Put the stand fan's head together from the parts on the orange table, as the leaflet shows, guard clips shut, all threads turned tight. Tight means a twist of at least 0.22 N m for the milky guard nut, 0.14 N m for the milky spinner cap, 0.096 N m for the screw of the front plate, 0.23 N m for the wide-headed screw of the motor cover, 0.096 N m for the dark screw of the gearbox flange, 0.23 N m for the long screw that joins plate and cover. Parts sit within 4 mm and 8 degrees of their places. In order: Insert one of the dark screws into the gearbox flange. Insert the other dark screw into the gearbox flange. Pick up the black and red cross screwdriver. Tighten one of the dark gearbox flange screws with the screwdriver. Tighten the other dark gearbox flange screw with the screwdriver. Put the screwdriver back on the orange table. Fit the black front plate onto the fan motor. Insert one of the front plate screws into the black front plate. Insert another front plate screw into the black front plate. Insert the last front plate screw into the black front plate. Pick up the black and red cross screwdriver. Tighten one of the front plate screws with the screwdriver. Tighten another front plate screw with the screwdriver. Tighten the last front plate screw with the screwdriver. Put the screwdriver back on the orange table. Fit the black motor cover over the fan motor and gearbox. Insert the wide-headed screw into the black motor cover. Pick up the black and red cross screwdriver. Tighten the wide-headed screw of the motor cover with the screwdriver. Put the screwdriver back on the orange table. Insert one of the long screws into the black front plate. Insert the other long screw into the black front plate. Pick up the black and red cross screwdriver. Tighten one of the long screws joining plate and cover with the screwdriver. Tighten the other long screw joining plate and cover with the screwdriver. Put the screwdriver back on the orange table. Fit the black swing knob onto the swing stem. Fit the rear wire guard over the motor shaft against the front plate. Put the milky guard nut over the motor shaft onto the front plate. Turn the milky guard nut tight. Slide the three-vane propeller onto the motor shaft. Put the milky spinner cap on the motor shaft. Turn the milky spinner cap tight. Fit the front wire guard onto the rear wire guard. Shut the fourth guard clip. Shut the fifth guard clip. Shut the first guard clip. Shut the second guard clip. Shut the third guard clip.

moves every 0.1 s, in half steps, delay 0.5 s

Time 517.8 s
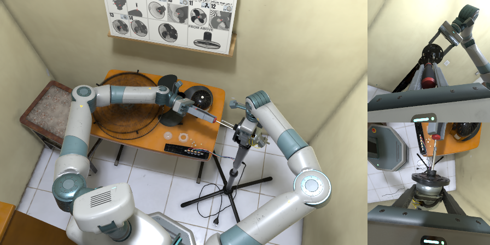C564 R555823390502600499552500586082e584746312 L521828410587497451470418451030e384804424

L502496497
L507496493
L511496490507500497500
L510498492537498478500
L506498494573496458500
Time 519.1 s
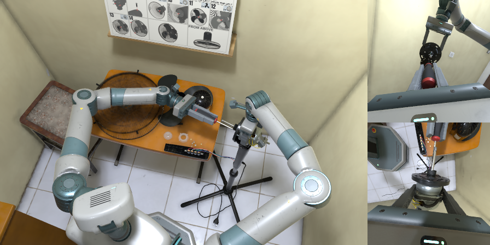C564 R555823390502600499552500586082e584746311 L522827410587497450451472417030e383811422

L506500494625494427500
L506500494624494429500
L506500494624494429500
L506500494625494427500
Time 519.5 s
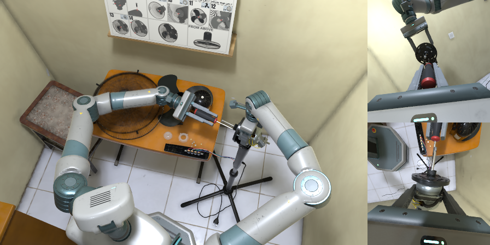C564 R555823390502600499552500586082e584746311 L522827409586498450457548423030e383820420

L508500495625494427500
L508500495625494427500
L507498497624494429500
L507498497624494429500
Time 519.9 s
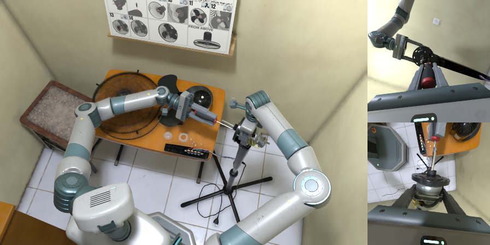C564 R555823390502600499552500586082e584746311 L522827409586498450487596474030e383829416

L507498497624494429500
L507498497625494427500e528544470
L507498497625494427500
L507498497625494427500
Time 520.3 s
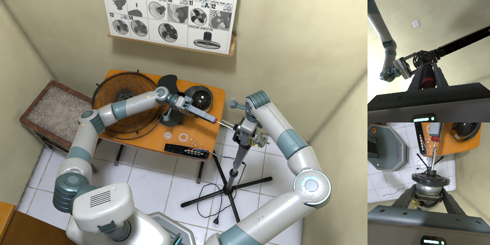C564 R555823390502600499552500586082e584746311 L522828409587498450525589539030e385837411

L507496497627494428500
L507496497625494427500
L505496496625494427500
L505498496618496432500
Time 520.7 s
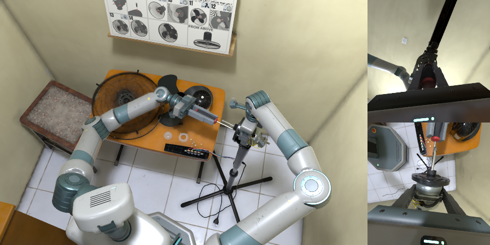C564 R555823390502600499552500585082e584746311 L523828410587498450548531582030e389844406

L505498496588496449500
hold
hold
hold
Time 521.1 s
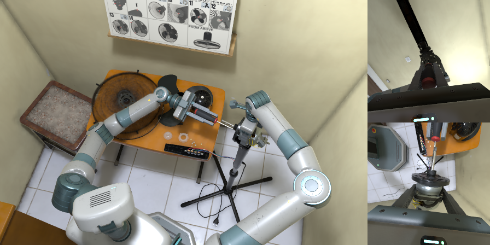C564 R555823390502600499552500585082e584746311 L523828410587498450541447574030e393850402

hold
hold
L498498499
L492498502495498504500
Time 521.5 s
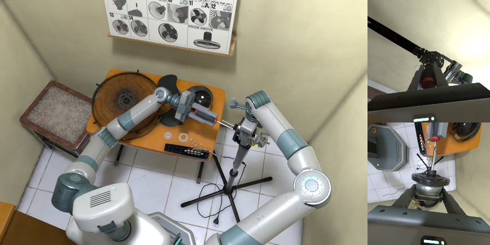C564 R555823390502600499552500586082e584746311 L523828410587497450529422555030e395853399

L491498504463500522500
L491498504427502542500
L494498501398504557500
L497500498384504565500
L498500499379504569500
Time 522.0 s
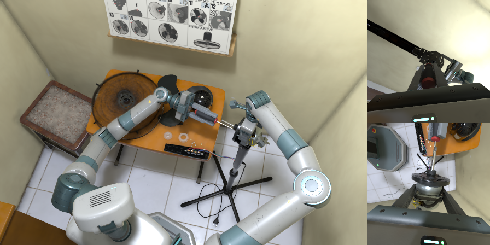C564 R555823390502600499552500586082e584746312 L523828410587497450529421554030e395853399

L498500496377504569500
L497498498377504569500e475458532
L498498496377504569500
L497498498376504571500
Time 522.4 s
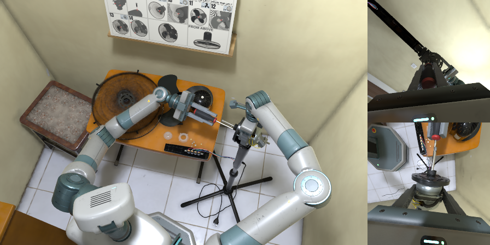C564 R555823390502600499552500586082e584746312 L522828410587498450543454578030e392850402

L499498497376504571500
L498496499376504571500
L498498499376504571500
L497496498377504569500
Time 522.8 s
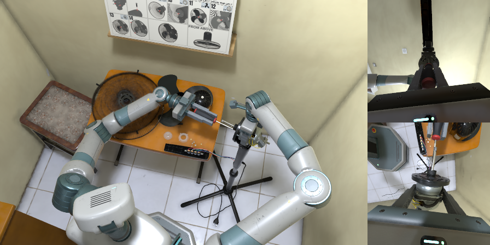C564 R555823390502600499552500586082e584746312 L522828410587497450548529583030e387844407

L499496497378504570500
L498496496378504570500
L499496497377504572500
L498498499376504571500
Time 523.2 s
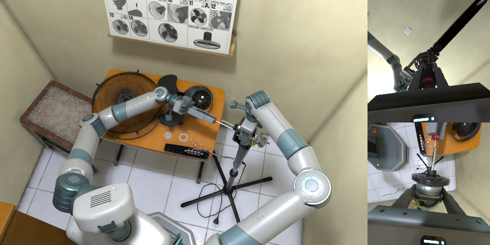C564 R555823390502600499552500586082e584746312 L522828410587497450526588540030e384837411

L498496499376504571500
L498498499376504571500
L499496502377504569500
L498498499378504570500
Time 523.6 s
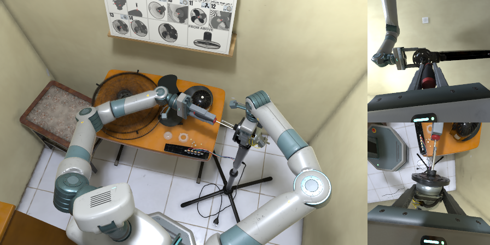C564 R555823390502600499552500586082e584746312 L522827410587497450489596475030e382829415

L500498500377504569500
L500498500376504571500
L500498500376504571500e513440520
L499496502376504571500
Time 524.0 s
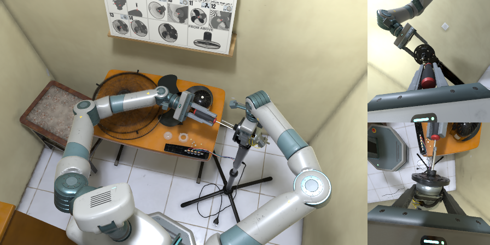C564 R555823390502600499552500586082e584746312 L521827410587497450458549424030e381820419

L499496502383504566500
L498498499415504549500
L498498499451502529500
hold
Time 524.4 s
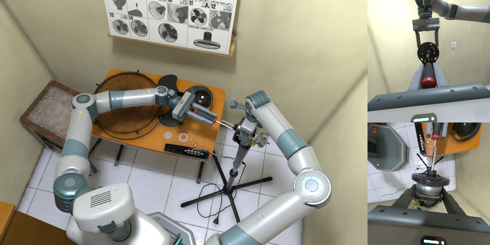C564 R555823390502600499552500586082e584746312 L522827410587497451452474416030e382812422

hold
hold
hold
L502498497
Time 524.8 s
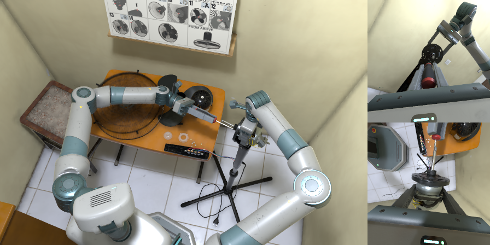C564 R555823390502600499552500586082e584746312 L522827410587497450468420449030e384804424

L503496495
L510496492
L511496490505500496500
L510496492537498478500
L509496489574498457500
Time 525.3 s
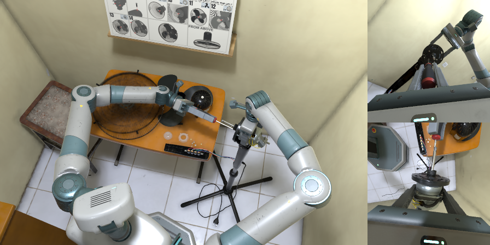C564 R555823390502600499552500586082e584746312 L522827410587498450471416454030e384804424

L508496491603496441500
L508496491618496432500
L508498491623496428500
L508498491625496427500
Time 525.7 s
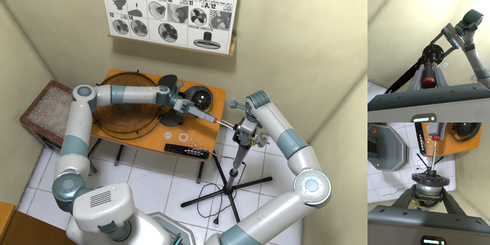C564 R555823390502600499552500586082e584746311 L522827410587498450470417452030e384805424

L509498489625496427500
L509498489625496427500
L509498489625496427500
L509498489625496427500
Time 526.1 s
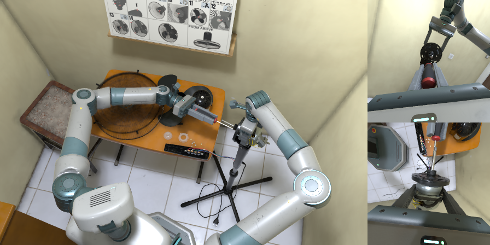C564 R555823390502600499552500586082e584746311 L522827410587498450453464420030e383812422

L511498490625496427500
L510498492625496427500
L510498492625496427500
L510498492625494425500
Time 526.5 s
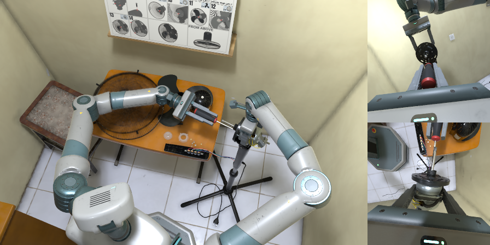C564 R555823390502600499552500585082e584746311 L522827410586498450455540420030e383820419

L510498492625494425500e522560469
L508500495625494427500
L508498495625494427500
L509498494625494427500
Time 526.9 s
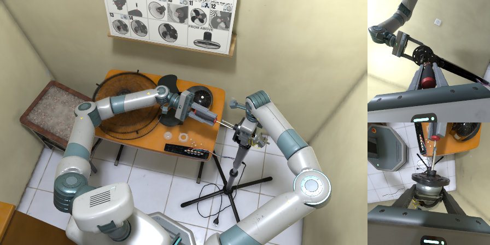C564 R555823390502600499552500585082e584746311 L522827410586499449482593467030e384829415

L509498494625494427500
L508498495625494427500
L508498495625496427500
L508498495625496427500
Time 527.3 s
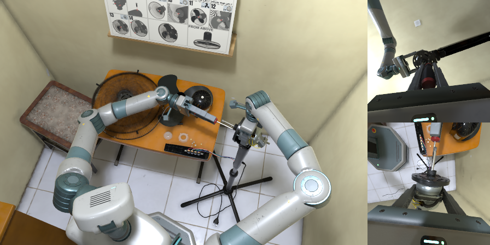C564 R555823390502600499552500585082e584746311 L522828409586498450521592533030e386837411

L508496495625496427500
L508496495625494427500
L509496494625494427500
L509496494619496430500
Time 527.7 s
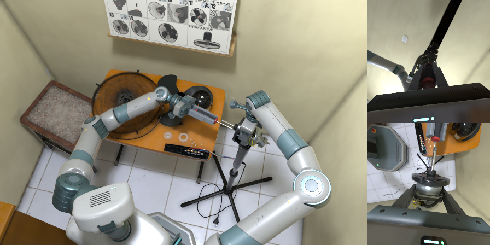C564 R555823390502600499552500585082e584746311 L523828409587498450547538580030e389844406

L508496495587496448500
hold
hold
L507498493508498495500
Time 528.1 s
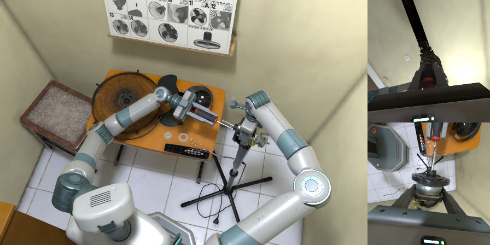C564 R555823390502600499552500585082e584746311 L523827410587498450545461580030e393851401

hold
L507498493501498498500
hold
hold
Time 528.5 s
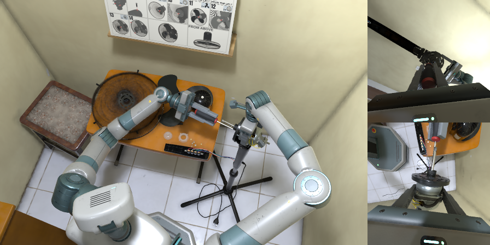C564 R555823390502600499552500585082e584746311 L523827410587498450529420553030e396853399

L498496499
L493498503493500503500
L491498504463500522500
L492498502427502542500e478478520
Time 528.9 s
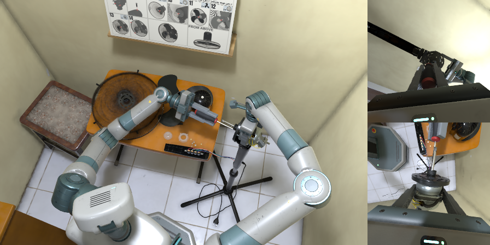C564 R555823390502600499552500585082e584746311 L523827410587498450528419552030e396854399

L494498501397502559500
L497498498383504566500
L497500498378504567500
L497500498377504569500
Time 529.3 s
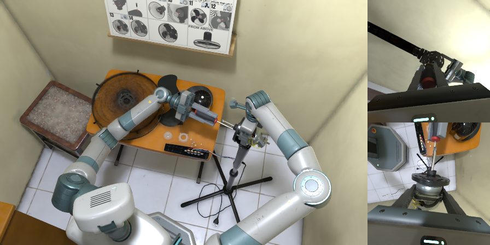C564 R555823390502600499552500585082e584746312 L523827410587497450530423556030e396853399

L497500498377504569500
L499498497376504571500
L498498496376504571500
L499496497376504571500
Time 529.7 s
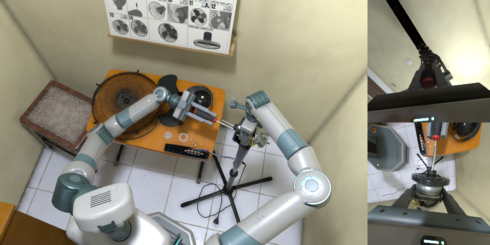C564 R555823390502600499552500586082e584746312 L522827410587498450548479585030e391849403

L497498498376504571500e480450532
L497496498376504571500
L498498499376502571500
L498496499376504571500
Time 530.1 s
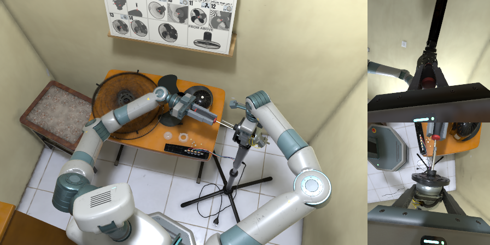C564 R555823390502600499552500586082e584746312 L522828410587497450543553572030e387843407

L498498499376504571500
L498496499377504569500
L498498499378504570500
L498496499378504570500
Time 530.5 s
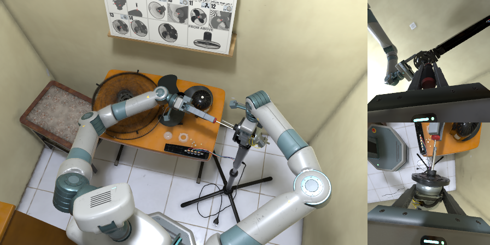C564 R555823390502600499552500586082e584746311 L522827410587497450514597518030e384835412

L499496497376504571500
L498496499376504571500
L498498499376504571500
L498498499376504571500
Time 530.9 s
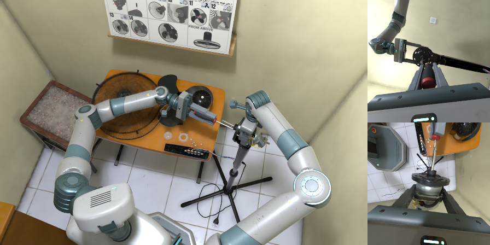C564 R555823390502600499552500586082e584746311 L522827410587497450476585453030e382827416

L500498500376504571500
L500498500376504571500
L500498500377504569500
L499498502383504566500
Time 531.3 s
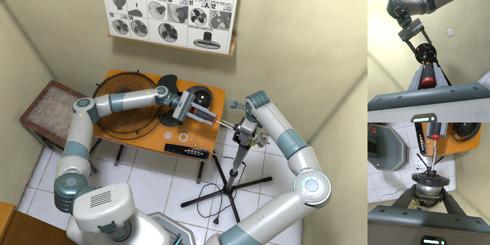C564 R555823390502600499552500586082e584746311 L522827410587497450452524415030e382819420

L497498501415504549500
L498496499450502528500
hold
hold
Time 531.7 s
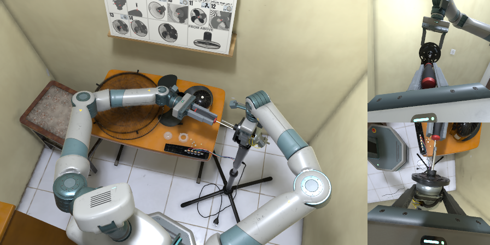C564 R555823390502600499552500586082e584746312 L522827410587497451456448426030e382810423

hold
hold
L499500497
hold
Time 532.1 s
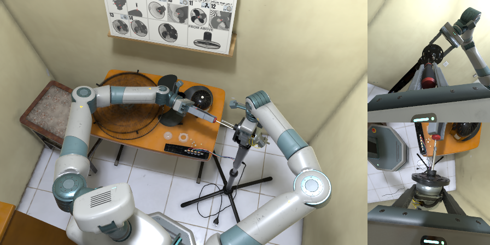C564 R555823390502600499552500586082e584746312 L522827410587497450470417452030e383805424

hold
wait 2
L501498498
L502498497
L509498494
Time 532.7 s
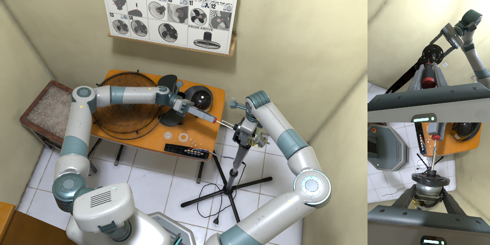C564 R555823390502600499552500586082e584746311 L522827410587497451470417453030e383806424

L511498490507500497500
L511498490537498478500
L511498490575498459500
L509498489604496442500
L509498489618496435500
L509498489623496431500
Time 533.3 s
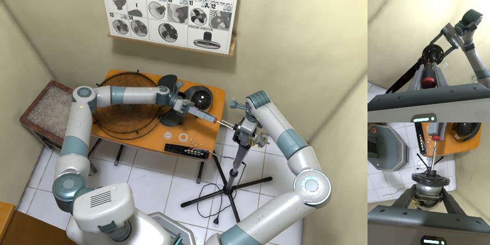C564 R555823390502600499552500586082e584746311 L522827410587497450470417453030e384806424

L509498489624496429500
L509498489625496427500
L509498489625494427500
L511498490625494427500e511554479
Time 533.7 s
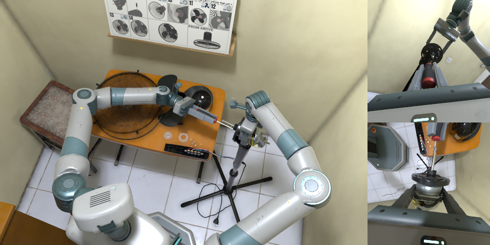C564 R555823390502600499552500586082e584746311 L522827410587497450456448427030e383811422

L511498490625494427500e514554478
L511498490627494428500e517554477
L509500494627494428500
L509500494627494428500
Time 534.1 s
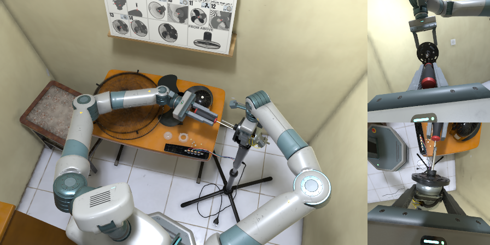C564 R555823390502600499552500586082e584746311 L522827410586497450452522415030e383820419

L509500494627494428500
L509500494625494427500
L509500494624494429500
L509498494624494429500
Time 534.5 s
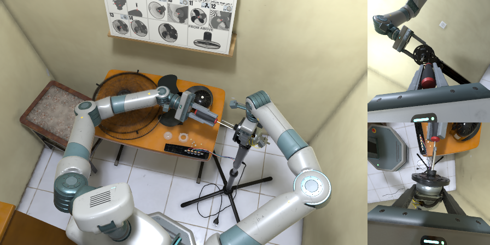C564 R555823390502600499552500585082e584746311 L523827409586497450475585453030e383828416

L509498494627494428500
L509498494627494428500
L508498495627496428500
L508498495625496427500
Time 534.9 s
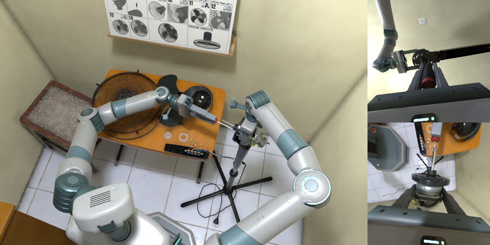C564 R555823390502600499552500585082e584746311 L523828409587497450513598518030e385836412

L508498495625496427500
L509498494625494427500
L509498494625494427500
L509498494625494427500e531532472
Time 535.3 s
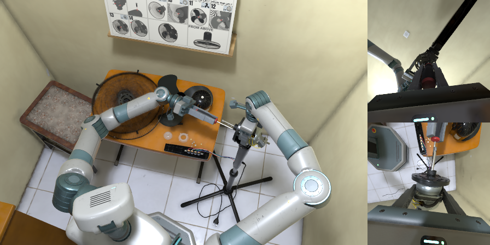C564 R555823390502600499552500586082e584746311 L523828409587498450543554572030e389844407

L509498494621494431500e532526475
L509498494588496449500e525518483
Le519510488
L507498493522498488500
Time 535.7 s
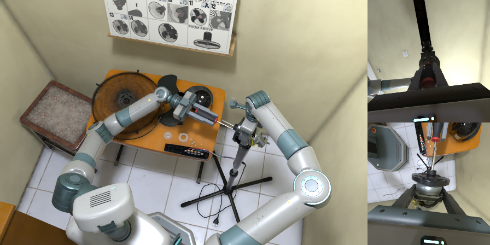C564 R555823390502600499552500586082e584746311 L523828410587498450548479585030e393850402

hold
hold
hold
L508496495539498479500
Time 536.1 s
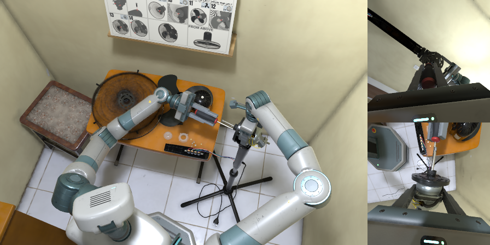C564 R555823390502600499552500586082e584746311 L523828410587497450530423556030e396853399

L509496494578496459500
L507496493608496440500
L507498493614494434500
L507498493587496451500
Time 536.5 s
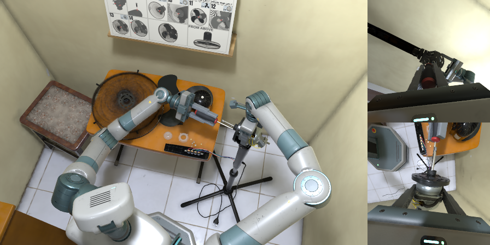C564 R555823390502600499552500585082e584746311 L523828409587497450527419552030e396854398

hold
hold
hold
hold
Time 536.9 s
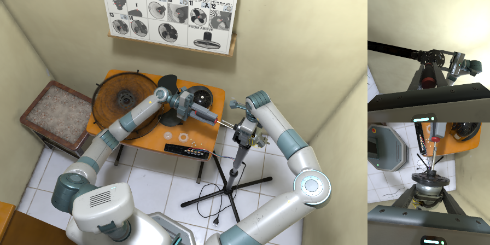C564 R555823390502600499552500585082e584746311 L523827410587497450507402517030e399856396

hold
L501498498
L494498501495500504500
L493498503463500522500
